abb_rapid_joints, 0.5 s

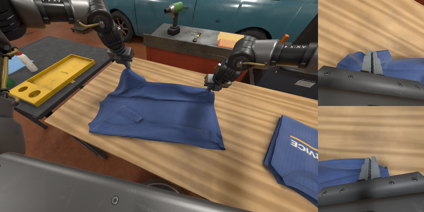R joints 104 21 -116 92 -58 -14 -23, 665 -163 103, 48 3 -88, 6 -100 0, 3. L joints 117 34 -120 91 -61 2 -34, 662 300 185, 41 -1 -91, -1 -100 0, 3. Torso joints 671. Base. Head 12 52. Camera 125 16 561, 61 12 -78, 20 -98 0
T_ROB_R: MoveAbsJ [104.3,20.5,-115.5,91.6,-58.1,-13.5,-23.2], vmax, fine, tool0;
T_ROB_R: g_MoveTo 3.4;
T_ROB_L: MoveAbsJ [116.6,34.3,-120.2,91.1,-60.9,1.8,-34.1], vmax, fine, tool0;
T_ROB_L: g_MoveTo 3.1;
Set_torso [671.5];
Set_base [0.0,0.0,0.0];
Set_head [11.6,51.5];

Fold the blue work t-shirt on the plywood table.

T_ROB_R: MoveAbsJ [103.8,22.4,-115.8,98.6,-57.9,-19.9,-19.3], vmax, fine, tool0;
T_ROB_R: g_MoveTo 2.9;
T_ROB_L: MoveAbsJ [118.1,36.4,-120.8,101.5,-62.6,-2.8,-23.5], vmax, fine, tool0;
T_ROB_L: g_MoveTo 0.0;
Set_head [11.5,51.5];
